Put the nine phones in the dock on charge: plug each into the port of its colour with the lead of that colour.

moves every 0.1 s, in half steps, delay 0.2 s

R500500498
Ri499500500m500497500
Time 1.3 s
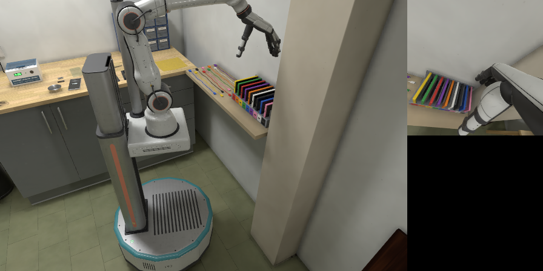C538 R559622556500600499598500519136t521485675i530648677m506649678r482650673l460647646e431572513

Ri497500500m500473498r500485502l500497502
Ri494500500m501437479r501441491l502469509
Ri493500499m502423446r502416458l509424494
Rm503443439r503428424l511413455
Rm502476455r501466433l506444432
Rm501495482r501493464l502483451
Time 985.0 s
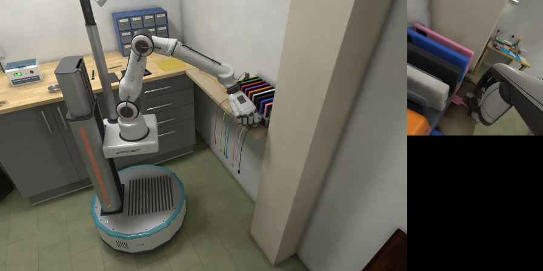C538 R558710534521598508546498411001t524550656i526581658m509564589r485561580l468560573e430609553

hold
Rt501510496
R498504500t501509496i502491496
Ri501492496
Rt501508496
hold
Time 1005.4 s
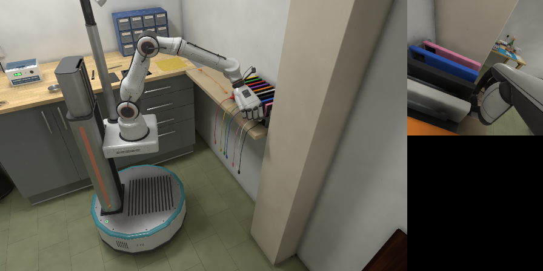C538 R565704539524597506539496408001t526550656i526581658m509564590r485561580l469559573e436611555

R500496500500494502500
R498496500500494502500
R498494498498494500500
R498496498500496500500
R498498498500498500500
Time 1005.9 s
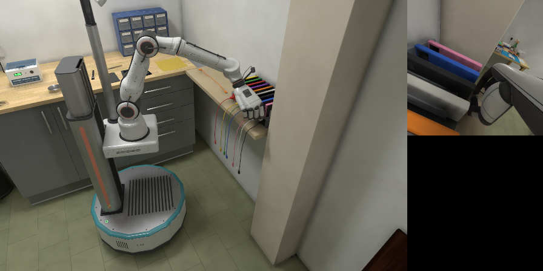C538 R566704539522597507545496411001t525550656i525581658m509564589r485561580l469559573e435611555

hold
R498498500
hold
hold
hold
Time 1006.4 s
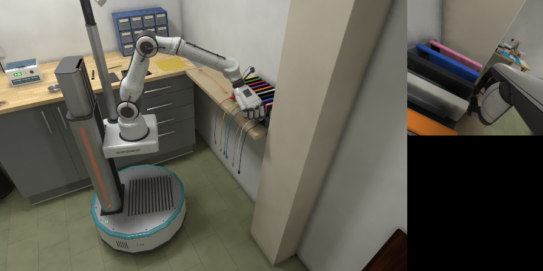C538 R566704539522597507546496411001t525550656i525581658m509564589r485561580l469559573e435611554

hold
R498498500
R500498502
hold
R498498502
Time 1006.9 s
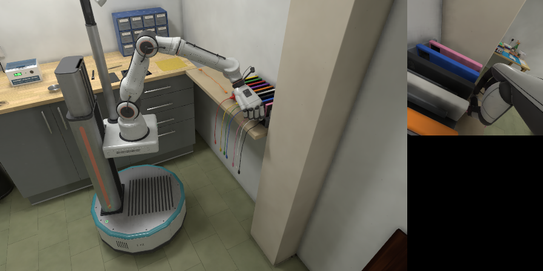C538 R566704539522597507546496411001t525550656i525581658m509564589r485561580l469559573e435611554

hold
hold
hold
hold
hold
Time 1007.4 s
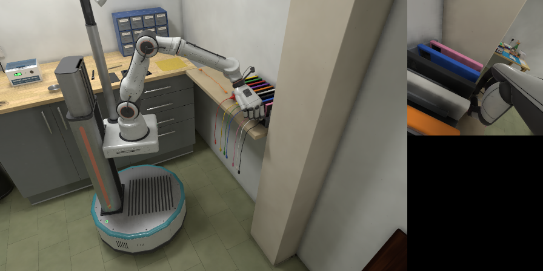C538 R566704539522597507546496411001t525550656i525581658m509564589r485561580l469559573e435611555

hold
R500498500
R502498500
hold
Rt501510495i502490496r500500499
Rt501512494i502489495
R500498502t501513494i502488494
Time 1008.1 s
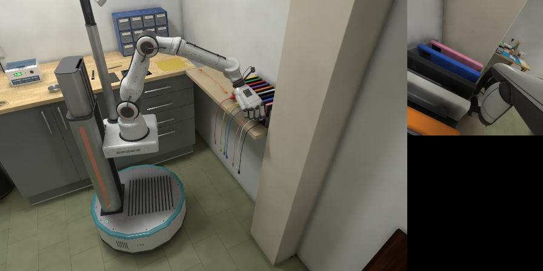C538 R566704539522597507546496411001t524550656i525581658m509564589r485561580l469559573e435611555

Rt501514493i502487493l500501500
Rt502515492i503485492
Rt502516492
hold
Rl501500500
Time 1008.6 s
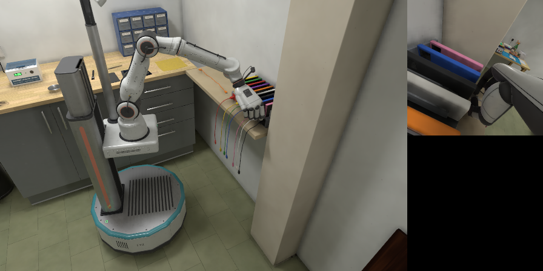C538 R566704539522597507546496411000t524551656i525581658m509564589r485561580l468560572e435611555

hold
R498498500
R496498498
Rt502514493i503487493
Rt501510495i502490495m500501499
Rt501509496i502492496
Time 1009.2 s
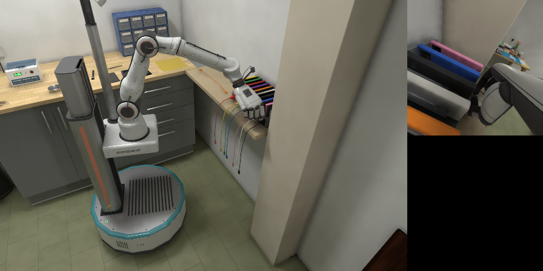C538 R566704539522597507546496411000t524551656i526581658m509564589r485561579l469560572e435611555

Ri501492496
hold
hold
R498498498504500502500
R498500498506500503500
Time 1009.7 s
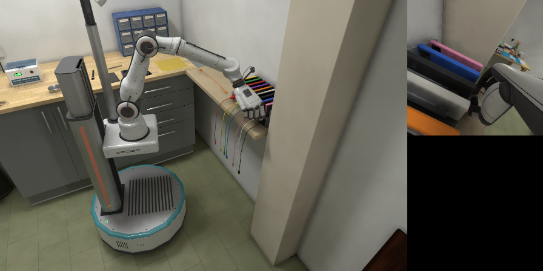C538 R566704539522597507546496411001t524551656i526581658m509565588r485561579l469560572e435611554

R500500498506500503500
R500500498506500502500
R498498498506500502500
hold
R498498500
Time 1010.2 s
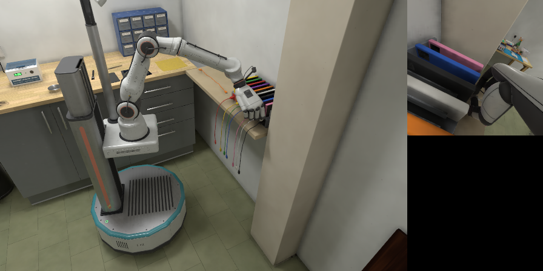C538 R566704539520597511546501411001t524551656i526581658m509565588r485561579l469560572e436611554

hold
hold
hold
R498498498500504500500
R498498498500508500500
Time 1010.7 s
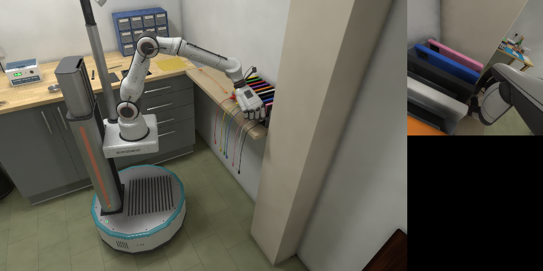C538 R566704539519597512546502411001t524551656i526581658m509565588r485561579l469560572e436611554

hold
hold
hold
hold
hold
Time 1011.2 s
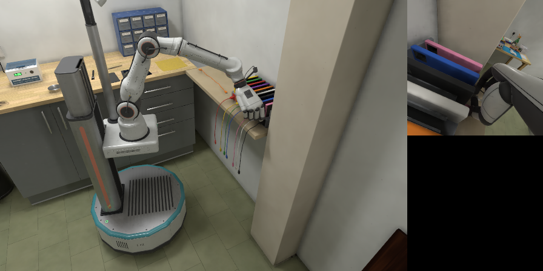C538 R566704539520597512543502410001t524551656i526581658m509565588r485561579l469560572e436612554

hold
R500500500
hold
R500498502
hold
R500498500
Rt503509496m500499501
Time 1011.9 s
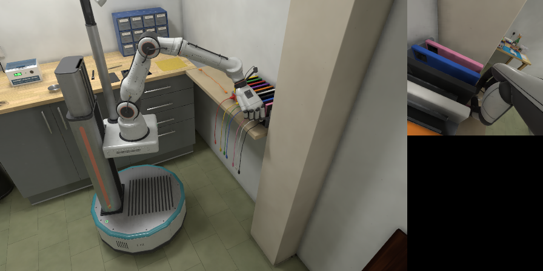C538 R566704539520597512543502410001t523551656i526581658m509565588r485561579l469560572e437612554

Ri501491495
Rt503511495i501490495
Rt504512494i502489494
Rt504513493i503488493
Rt504515492i503486492
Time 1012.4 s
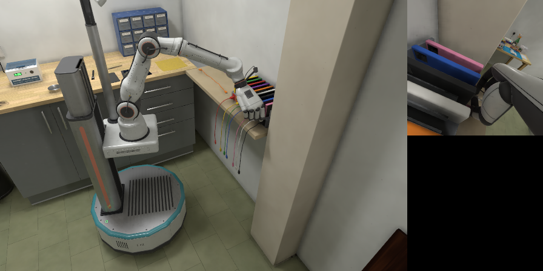C538 R566705539520597512543502410000t523551656i525581658m509564589r485561579l469560572e437612554

Rt504516492i502485491
hold
hold
hold
hold
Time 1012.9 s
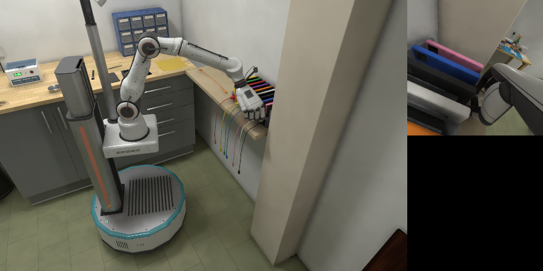C538 R566704539520597512543502410000t524551656i525581658m509564589r485561579l469560572e437612554

hold
hold
hold
R500498500
hold
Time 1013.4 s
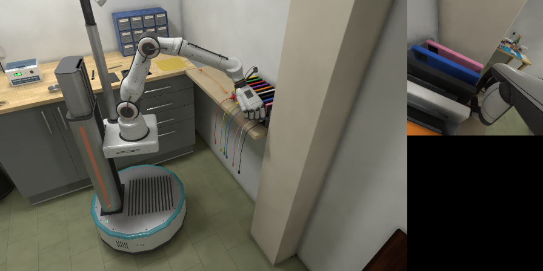C538 R566704539520597512543502410000t524551656i525581658m509564589r485561579l469560572e437612554

R500498502
hold
hold
hold
hold
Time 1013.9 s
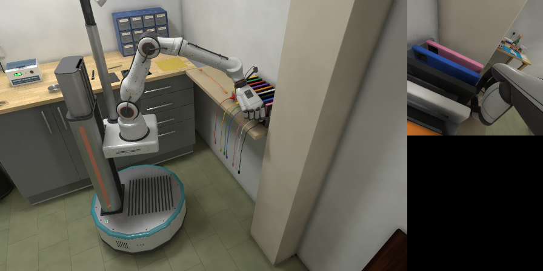C538 R566704539520597512543502410000t524551656i525581658m509564589r485561579l469560572e437612554

hold
R502498500
R502498498
hold
hold
hold
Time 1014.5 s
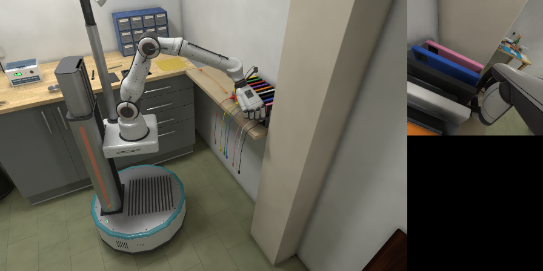C538 R566704539519597512543502410000t523551656i525581658m509564589r485561579l469560572e437612554

hold
hold
R498498502
R496498504
hold
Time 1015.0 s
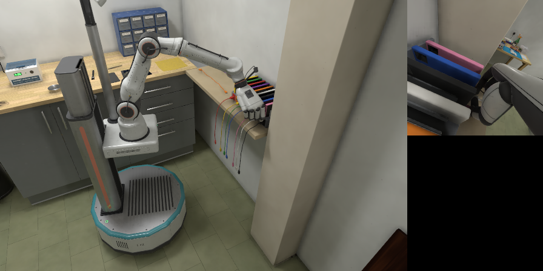C538 R567704539519597512543502410000t523551656i525581658m509564589r485561579l469560572e437612554

hold
hold
hold
hold
hold
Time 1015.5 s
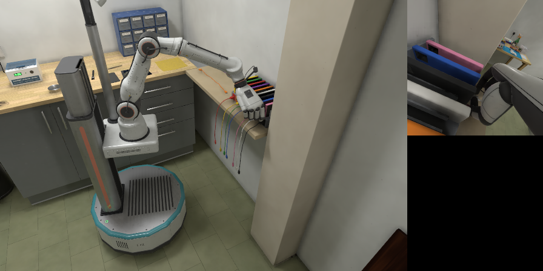C538 R566704539520597512543502410000t525551656i525581658m509564589r485561579l469560572e437612554

hold
R500500500
R500502500
hold
R500500500
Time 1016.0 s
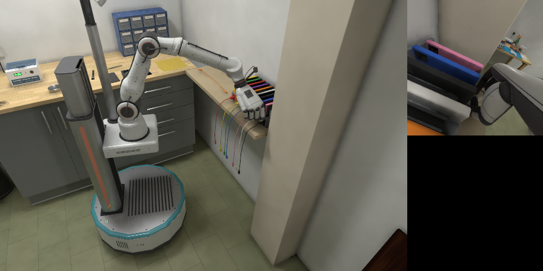C538 R566704539520597512543502410000t524551656i525581658m509564589r485561579l469560572e437612554

hold
hold
hold
R500496500
R500494500
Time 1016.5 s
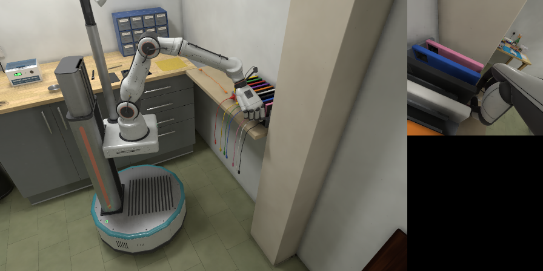C538 R566705539520597512543502410000t524551656i525581658m509564589r485561579l469560572e437612554

hold
hold
hold
hold
hold
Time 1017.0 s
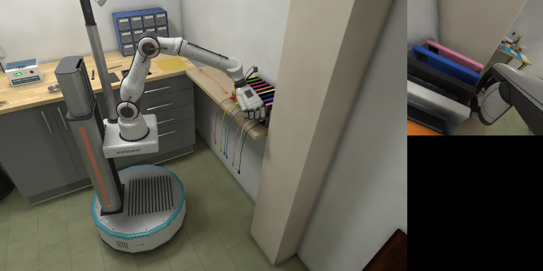C538 R566704539519597512543502410000t524551656i525581658m509564589r485561579l469560572e437612554

R500498500498500498500t503520490i504480488
R500498500496500498500t503522489i504479487
R500498502496500498500
R500500502496500498500i502478486
hold
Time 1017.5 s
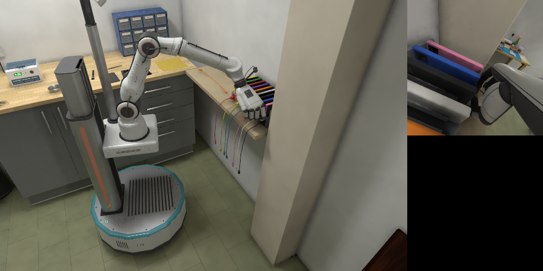C538 R566704539520597510543500410000t523552656i529581659m509564589r485561579l469560572e437612554

hold
Rt506518490i504483490m500501499
Rt505514492i503487493m500501498r500501498l500500499
Rt504512493i502489494m500501499r500501499
Rt502513493
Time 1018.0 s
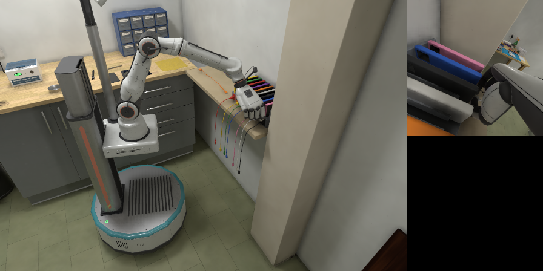C538 R567704539521597509543499410000t524551657i527580658m509564589r485561579l469560572e437612554

Rt502512493
Rl501500501
Rm500499501
hold
hold
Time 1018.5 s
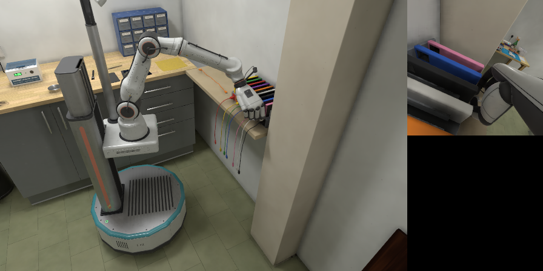C538 R567704539521597509543499410001t525550657i526580658m509565588r486562579l468560572e437612554

hold
hold
hold
hold
hold
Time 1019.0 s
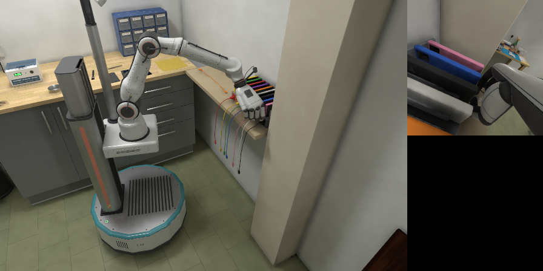C538 R567704539521597509543499410001t525550657i526580658m509564589r486562579l468560572e437612554

hold
R500498498498498500500
R500498498498496500500
R500498500500496500500
R500496500500496502500
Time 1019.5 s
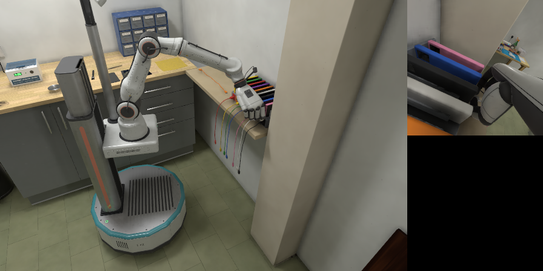C538 R567704539521598508544498410001t525550657i526580658m509564589r486562579l468560572e437612554

R502496500
R502498500500498500500t501514493r500499500
Rt502516492i503487493
Rt503518491i503485492
Rt503520490i503484491
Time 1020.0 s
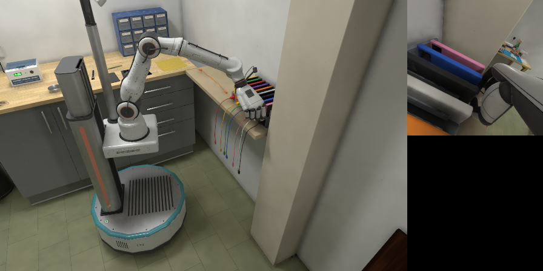C538 R567704539519598508546498411001t524550656i526580658m509564589r486561579l468560572e437612554

Rt504521488i503482489
R498498502t504523487i503480488
hold
Ri499479487
Rt505520490i500480488
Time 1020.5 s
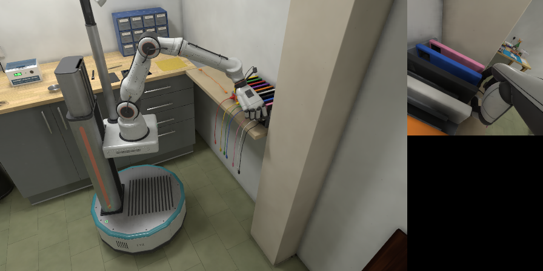C538 R567704539520598509546499411000t524552656i530581659m509564589r486561579l468560572e437612554

Rt506515492i501484490m500501499r500501499l501500499
Rt505511495i501488493
Rt504512494i498486491
Rt504512494i501488492
Rt504513493i502487492l500500501
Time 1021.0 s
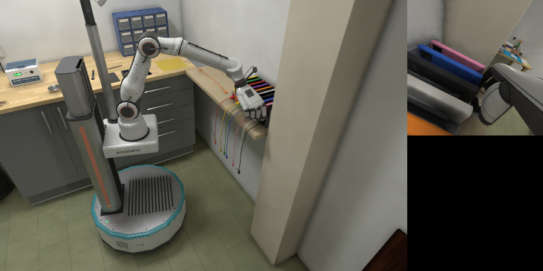C538 R567704539520598509546498411000t524551656i526581659m509565588r486562579l469560571e437612554

Rt504516492i503485491m500499501
Rt504518491i504484490r499500500
Rt504520490i504482489
Rt503521489i503481488
Rt503522488i501479487
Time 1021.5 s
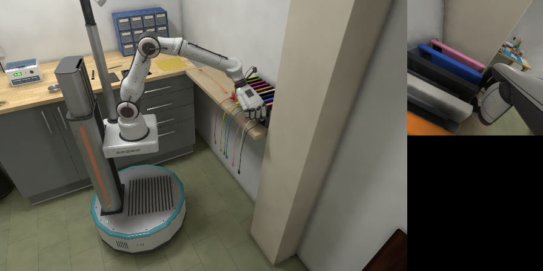C538 R567704539520598508546498411000t525551656i527581659m509564589r485562579l468560572e437612554

Rt502521489l501500500
R509494509498496500500i495481487
Ri501478486
Rt505517491i502481488
Rt504513492i503486491m500501498r500501499l500500499
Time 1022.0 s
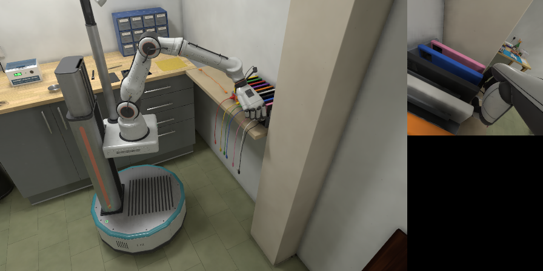C538 R567704539519598508546498411000t521551656i526581659m509564589r485562579l468560572e437612554

Rt503511494i503488493m500501499r500500499
Rl501500500
Ri502489494m500500501
hold
Rt500512493r500500501
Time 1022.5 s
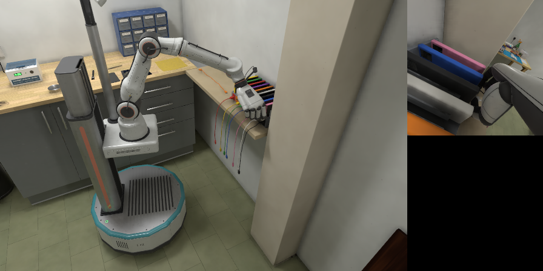C538 R567704539519598508546498411001t523550656i527580658m509565588r485562578l468560571e437612554

hold
hold
hold
hold
hold
